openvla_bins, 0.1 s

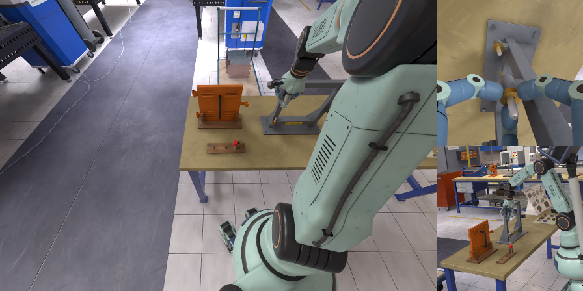R 286 -196 654, 7 38 92, 32 -88 34, 17, tips 0 -17 132, 15 8 132, -14 7 131. Base. Camera 658, 0 -55 -84

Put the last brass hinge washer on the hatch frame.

127 129 126 128 128 128 44 128 126 128 130 129 128 126 129 128 128 128 128
